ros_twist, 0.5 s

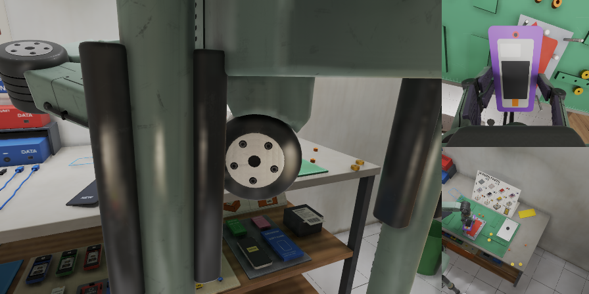R 592 -18 113, 1 0 -100, 30 -95 0, 74. Base. Camera -58 154 284, 90 -33 -28, -34 -94 1

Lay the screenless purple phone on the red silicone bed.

twist: {linear: {x: 0.007, y: -0.065, z: -0.080}, angular: {x: 0.00, y: 0.00, z: -0.45}}
gripper: {position: 0.068}
cmd_vel: {linear: {x: 0.000, y: 0.000}, angular: {z: 0.000}}
